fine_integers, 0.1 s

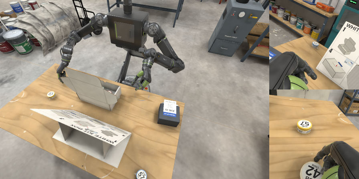R 519 -314 20, 21 35 -91, 85 -52 -1, 44, tips 15 6 124, 15 87 125, 6 43 74, -10 40 66, -21 39 60. L 512 252 181, 65 -50 -57, -62 -79 -1, 15, tips 15 -26 125, 15 -68 126, 7 -44 74, -10 -40 66, -22 -39 59. Base. Camera 974 425 767, -58 -22 -78, -37 93 1
51917,-31351,1978,-25129,-14120,-5312,4394,1520,617,12435,1492,8711,12517,625,4312,7384,-995,4003,6606,-2106,3873,5955,51200,25197,18129,24103,-8363,12575,1527,1479,-2551,12484,1464,-6793,12594,672,-4362,7421,-1021,-3983,6599,-2168,-3948,5935,0,0,0

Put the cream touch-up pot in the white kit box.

51918,-31350,2033,-25131,-14117,-5323,3925,1526,1209,12434,1493,8069,12517,627,4327,7353,-999,4006,6566,-2079,3876,5964,51185,25172,18135,24097,-8359,12578,1506,1453,-2480,12489,1424,-6753,12598,666,-4362,7430,-1025,-3985,6613,-2140,-3947,5946,14,10,-2
